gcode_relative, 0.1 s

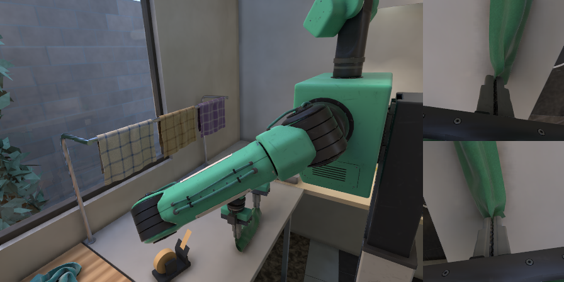R 360 -80 69, -1 0 -100, 100 8 -2, 2. L 342 132 65, -2 0 -100, -100 -7 2, 2. Base. Camera -40 773 730, 56 -75 -34, -81 -58 -5

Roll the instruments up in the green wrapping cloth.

T1 G91 G1 X4.5 Y0.5 Z2.9 A0.0 B0.1 C-0.5 S0.4
T2 G91 G1 X6.4 Y-0.1 Z3.1 A-0.4 B-0.3 C-0.8 S0.2
